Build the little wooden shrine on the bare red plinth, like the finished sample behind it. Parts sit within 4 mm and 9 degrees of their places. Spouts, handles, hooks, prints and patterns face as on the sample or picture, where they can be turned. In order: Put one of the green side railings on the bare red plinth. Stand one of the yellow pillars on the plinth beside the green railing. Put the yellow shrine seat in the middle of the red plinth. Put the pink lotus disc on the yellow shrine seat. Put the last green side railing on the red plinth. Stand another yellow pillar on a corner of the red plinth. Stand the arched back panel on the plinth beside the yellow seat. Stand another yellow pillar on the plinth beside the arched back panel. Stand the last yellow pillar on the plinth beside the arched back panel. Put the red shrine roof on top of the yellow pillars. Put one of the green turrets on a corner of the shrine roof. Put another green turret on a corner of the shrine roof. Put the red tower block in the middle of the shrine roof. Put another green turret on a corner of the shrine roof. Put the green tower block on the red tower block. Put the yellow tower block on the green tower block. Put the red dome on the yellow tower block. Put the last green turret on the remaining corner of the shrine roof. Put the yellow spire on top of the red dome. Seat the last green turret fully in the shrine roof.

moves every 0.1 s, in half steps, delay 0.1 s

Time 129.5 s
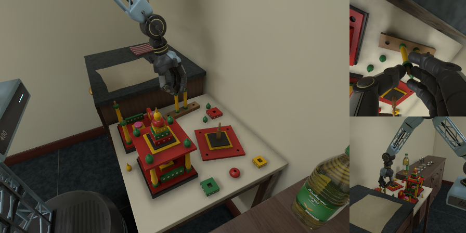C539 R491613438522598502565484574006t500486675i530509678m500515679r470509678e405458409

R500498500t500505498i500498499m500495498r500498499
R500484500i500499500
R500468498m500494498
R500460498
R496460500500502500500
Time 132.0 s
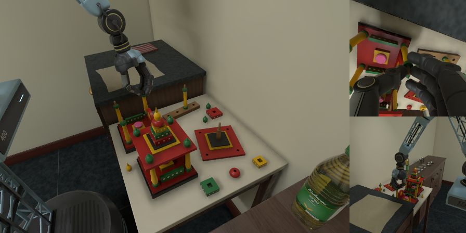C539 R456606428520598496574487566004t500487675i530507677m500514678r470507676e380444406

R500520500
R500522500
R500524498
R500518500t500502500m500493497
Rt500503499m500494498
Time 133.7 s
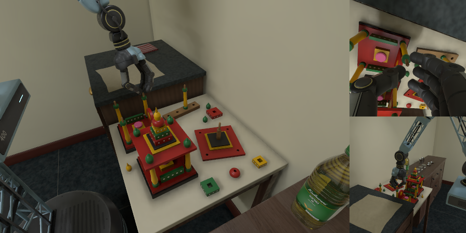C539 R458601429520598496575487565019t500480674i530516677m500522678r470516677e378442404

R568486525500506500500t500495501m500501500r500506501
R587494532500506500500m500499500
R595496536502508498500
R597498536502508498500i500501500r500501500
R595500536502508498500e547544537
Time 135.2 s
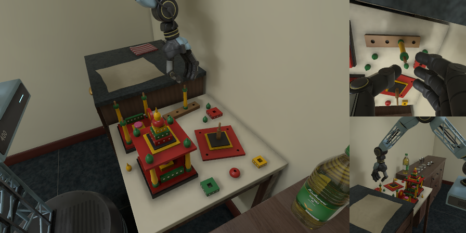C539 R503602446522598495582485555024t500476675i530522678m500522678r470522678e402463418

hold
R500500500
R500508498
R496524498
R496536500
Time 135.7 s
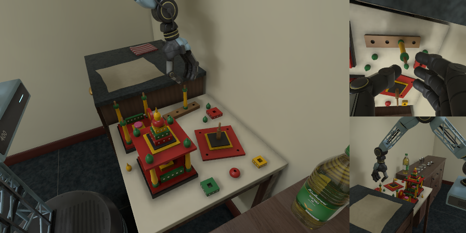C539 R502604445522598495582484555024t500476675i530522678m500522678r470522678e402463418

R498542500
R500538500t500502500i500497500m500496500r500497500
R500526500t500504500i500496500m500495500r500495500
R500512500i500496500m500495500
Rt500504501i500496500m500495500r500495500
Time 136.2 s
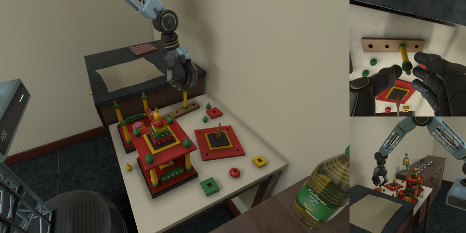C539 R502613446522598495582484555018t500478675i530520678m500519678r470519678e405467420

Rt500504501i500496500m500495500r500495500
Rt500504500i500496500m500495500r500495500
Rt500505500i500496500m500495500r500495500
Rt500501500i500496500m500499500r500495500
Ri500496500r500495500
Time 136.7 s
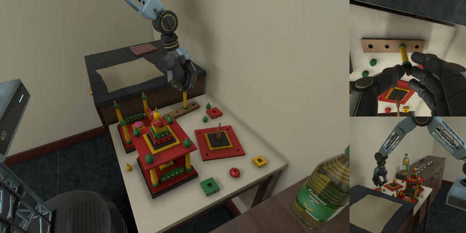C539 R502613445522598495582484555008t500483676i530513678m500514679r470511678e405467420

Rt500499500i500495500r500495500
Ri500495500
Rt500501500i500499500m500498499r500499500
R500492500t500504499m500497499
R500476500t500506498i500500499m500496498r500499499
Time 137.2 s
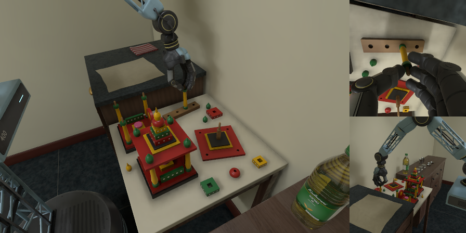C539 R502613445522598495582484555008t500483676i530509678m500514679r470507678e405467420

R500462498t500503498i500501499m500497499r500500499
R500456496500502500500t500503499i500499500m500497499r500499500
R502462480500504500500
R505474456500506500500
R507484426500510500500
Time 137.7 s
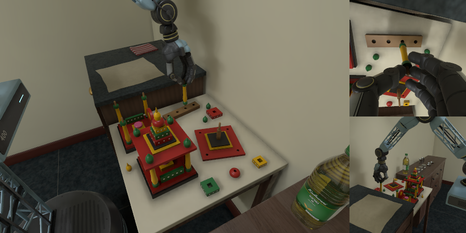C539 R502603441522597495583484553005t500485675i530509678m500513678r470506678e402462416

R510494402500516500500m500496499e507480470
R506498392500518500500e507480468
R494500392500520502500t500503499e505480468
R476498406500520502500
R457498423500518500500
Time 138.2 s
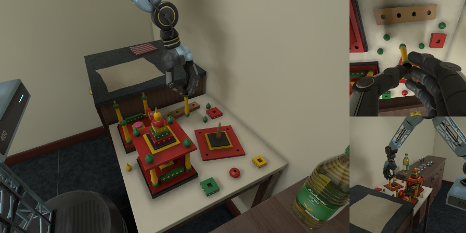C539 R501602415520598492591484538005t500485675i530508678m500513678r470506678e403456407

R435500441498518500500t500504498m500495498r500499499
R415500455498518500500i500499499
R403500466498518500500t500505498r500499499
R400500474500516500500m500494498
R412500482500512502500i500499500r500499500
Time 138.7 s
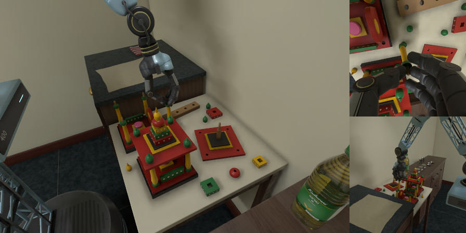C539 R479602403520597489596483524004t500485675i530507677m500513678r470505677e390447404

R432500485498508502500
R456504491498506502500
R480510498
R496510500
R500506500
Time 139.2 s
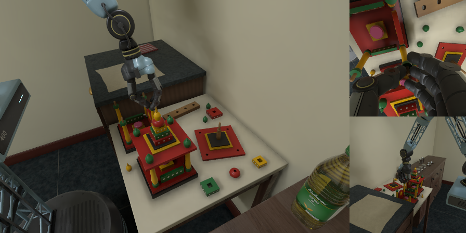C539 R469604400518597488597484519004t500486675i530507677m500513678r470504677e385444404

hold
hold
hold
R502508500
R504516500
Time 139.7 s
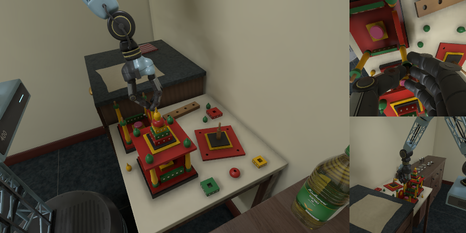C539 R469604400518598487597484520004t500486675i530507677m500513678r470504677e386445404

R506516500
R504514500
R500516500
R498522500
R500524500
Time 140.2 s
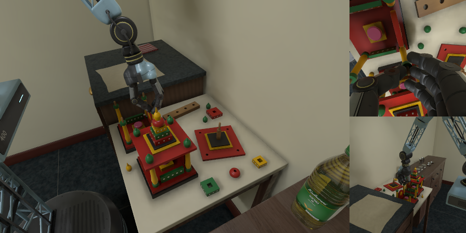C539 R470609401518598487597485520004t500486675i530507677m500513678r470504677e389447406

R500522500
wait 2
R502512500
hold
Rm500495498
R502504500t500501500m500498500
R502496498t500499500m500500501
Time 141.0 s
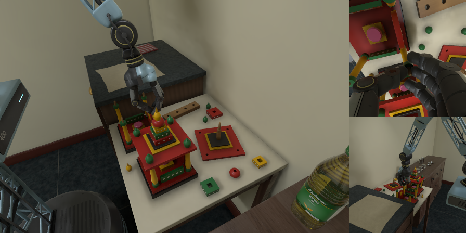C539 R470610401518598487597485520004t500488673i530507677m500515679r470504677e390448406

R500496498i500501500m500501500r500501500
R500494498500500500500t500499500i500502500r500502500
R500476500t500498500m500501499e482492502
R502458500t500499500e470482493
R508452500t500496500i500504500m500504500r500504500
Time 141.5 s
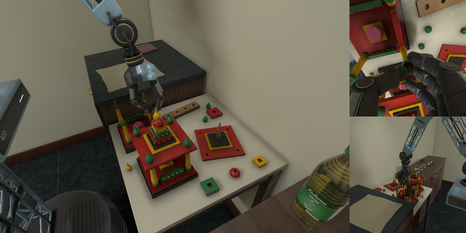C539 R470606400518598487597485520008t500486674i530508677m500517679r470506677e386446405

R520462494t500490501i500512501m500506500r500512501
R550482491502500502500t500486502i500515501m500508499r500518501
R576498485504502502500i500513501r500515501
R598510480506504500500
R606514480508502500500t500498501r500504500
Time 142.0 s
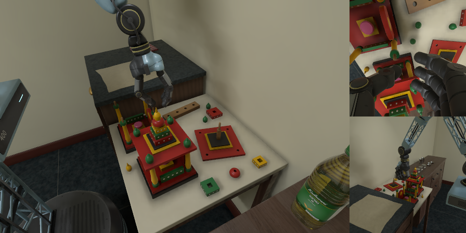C539 R482600398517598489597485518028t500474675i530523678m500525678r470523678e395447402

R608516480510502500500r500502500
R610518478510504500500
R608520478510504498500
R608520480510502498500
R606522480508502498500e576552477
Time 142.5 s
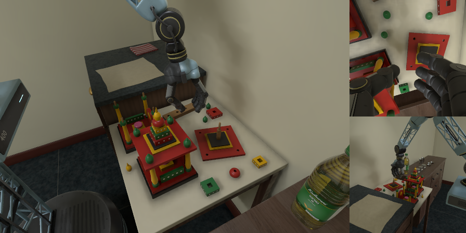C539 R511605393516599496598485514030t500473676i530525678m500526678r470525678e418458395

R602524480508502498500e572554479
R586526485506502498500
R566526487506502498500
R538526493
R514522498
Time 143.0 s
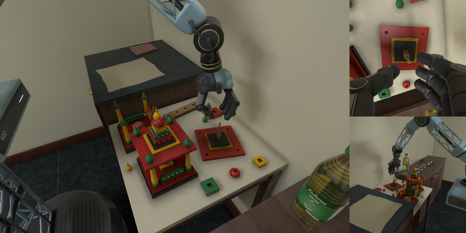C539 R534612389516599501598484512030t500473676i530525678m500526678r470525678e433471391

R500512502
R500504500
hold
hold
R498522500
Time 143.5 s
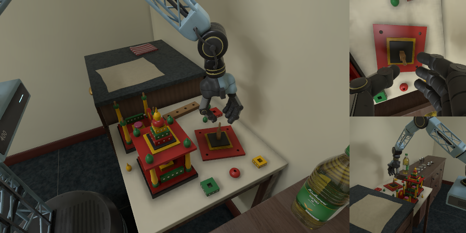C539 R534615389516599502598484512030t500473676i530525678m500526678r470525678e434472391

R498544500
R498562500
R500566502t500502500i500498500m500498500r500499500
R498566502t500506500i500495500m500495500r500495500
R500562500i500495500
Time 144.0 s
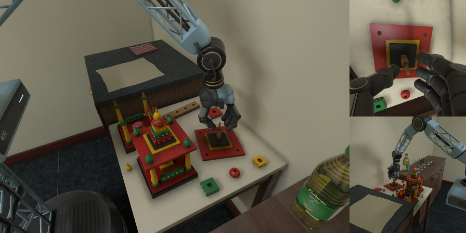C539 R534628389516599502598484512028t500473676i530524678m500525678r470525678e440480391

R500546500t500506500i500495500m500495500r500495500
R500528500t500506500i500495500m500495500r500495500
R500510500t500505500i500495500m500495500r500495500
Rt500505500i500495500m500495500r500495500
Rt500500499i500495500m500495500r500495500
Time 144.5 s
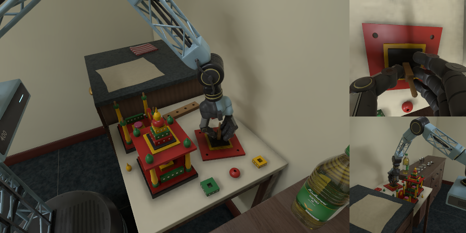C539 R534637389516599502598484511013t500481676i530517678m500517678r470517678e443484391

Rt500499500i500495500m500499500r500495500
Ri500495500r500495500
Ri500495500m500500499r500495500
Ri500495500r500495500
Rt500504498i500499499m500497499r500499499
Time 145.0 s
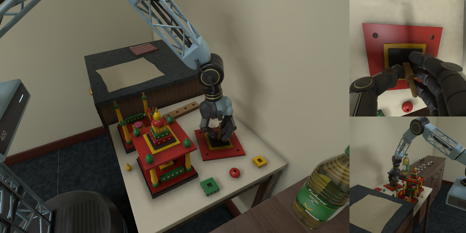C539 R534637389516599502598484511013t500481676i530509678m500517678r470510678e443484391

Rt500509496i500498498m500494498r500498498
Rt500513495i500496498m500492498r500497498
R500500500t500513495i500496498m500492497r500496498
R500496500t500511496m500491497
R500478500500498500500i500498499m500489496
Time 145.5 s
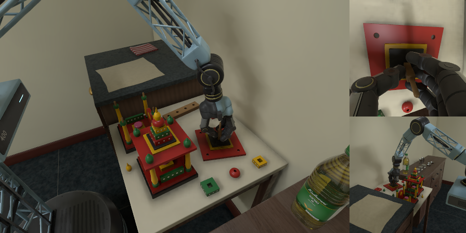C539 R534637389516599502598484512009t500485675i530504676m500518679r470505675e443484391

R500454500m500488496
R500424500500498500500m500487496e470456499
R498402500500496500500e460446497
R498390500500494500500e456440493
R494388498500494500500e456442489
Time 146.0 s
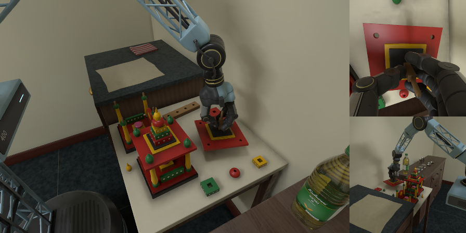C539 R534617389517599502597483515009t500486674i530503675m500518679r470504675e435472390

R490396500500494502500e454444489
R482408504500494502500e456450491
R472420506500492500500e452450493
R460428509500492500500t500508497m500486495r500499500e448450493
R444440513500494502500
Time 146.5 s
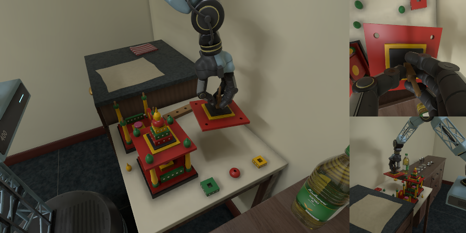C539 R529595390517599504596483521009t500486674i530503675m500518679r470504675e425460387

R430450515500494502500
R414462519500492502500
R402468522500490500500
R392478524500490500500
R390484524500490502500
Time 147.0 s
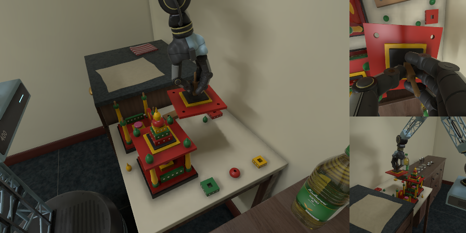C539 R504583396517598505594482528009t500485675i530503675m500517679r470504675e402443383

R390492522500490502500
R392498524500490502500
R390500524498490502500
R390500526498492502500i500499500m500486494
R390502524500492502500
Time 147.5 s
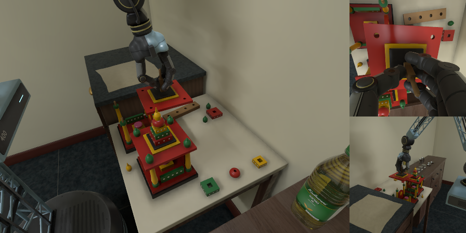C539 R475583402516599506591483537009t500485675i530503675m500517679r470504675e383433378

R392504524500492502500
R400508522500494502500
R414514521500496502500
R440526513500496502500
R466534505
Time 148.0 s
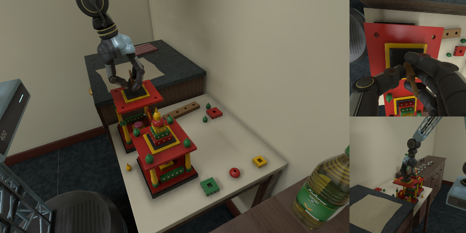C539 R452585407515599507590483541009t500485675i530502675m500517679r470504675e372429374

R486532504e512508522
R496522502
hold
hold
Rt500508497m500485494
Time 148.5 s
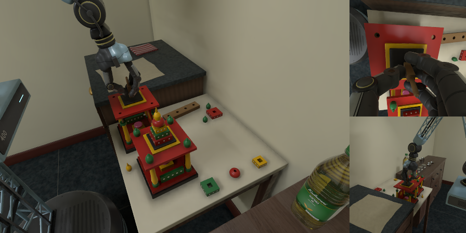C539 R449591408515599507589484542009t500485675i530502675m500517679r470504675e374430378

hold
R500500500
R500506498502498500500
R500512496
R500512496
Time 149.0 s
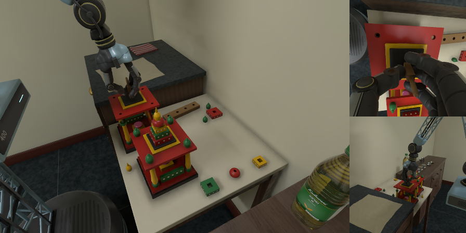C539 R449592408515599508589484543009t500485675i530502675m500517679r470504675e375430377

R498510498
R498510500
R500512500
R500516500
R498518498
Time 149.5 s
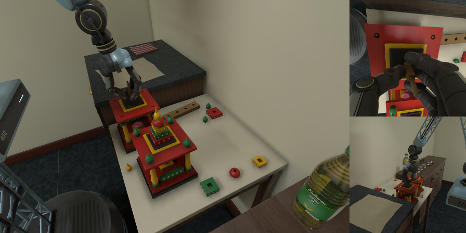C539 R449597407514599508589484543009t500485675i530502675m500517679r470504675e378432379

R498518498
R500514500
hold
R500502500
Rt500507498m500484493
hold
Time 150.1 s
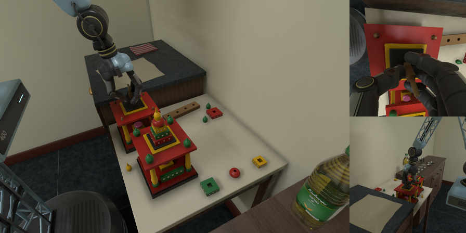C539 R449599407515599508589483543009t500485675i530502675m500517679r470504675e381433381

R500504500500500502500t500506498m500488495
R500502500t500502499m500496499
Rt500500499m500501500
Rt500499500i500501500r500501500
Rt500499500i500502500m500501500r500502500
R500500500t500499500
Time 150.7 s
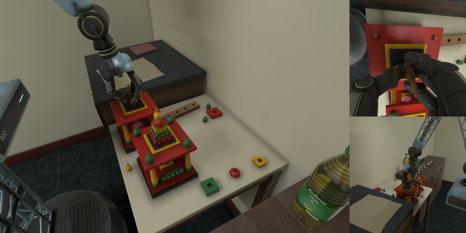C539 R449600407514599508589484543012t500484675i530503675m500519679r470504675e381433381

R500498500t500497500i500504500m500503500r500504500
Rt500492500i500511501m500506499r500511501
R500494500t500489500i500518502m500508499r500516502
R500476500i500517502r500516502
R498454498t500495501m500503500r500511502
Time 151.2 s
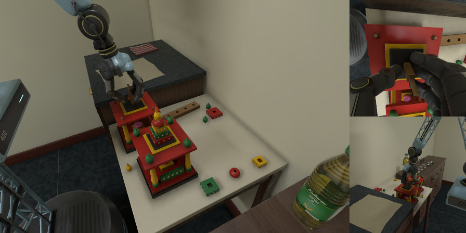C539 R449597407514599508589484543029t500474675i530519677m500526678r470519677e379432380

R498430498i500506501m500499500
R500418500t500498501i500504501m500501500r500504501
R504424500t500495500i500507501m500504500r500506500
R510442502
R532466509i500504500r500504500
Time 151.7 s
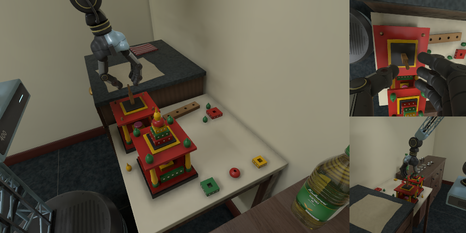C539 R449580407514599508589484543036t500470676i530528678m500529678r470528678e368427370

R558482515
R586492521498502500500
R600496524500506500500e555528559
R598504526500514502500
R590512524498520504500
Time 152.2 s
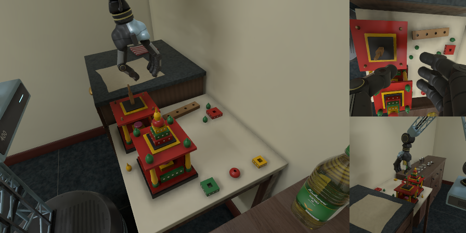C539 R471577413513599507591486538040t500467676i530531678m500530678r470530678e378432381

R580528519498526504500
R570544517498528504500
R554562513498530504500
R540574511500532504500
R526586506500534506500
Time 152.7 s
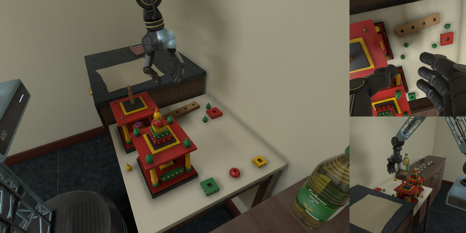C539 R487588417509600502598491516040t500467676i530531678m500531678r470530678e392442394

R518596504500536506500
R512604504500534506500
R506608502500528504500
R502606500502518502500e551562535
R500602498
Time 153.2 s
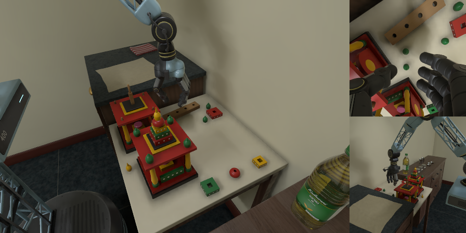C539 R490617418503600499599497486040t500467676i530531678m500531678r470530678e411462409

R500588498
R500570500
R500548500
R498528500500500500500
R498512500
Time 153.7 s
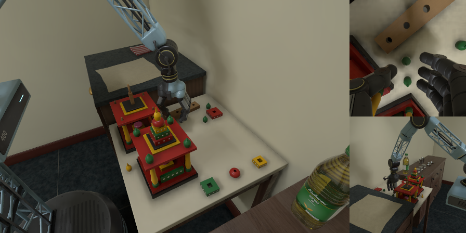C539 R490634418503600499599497486040t500467676i530531678m500531678r470530678e419472412

hold
hold
hold
R500516498
R500534498
R500546498
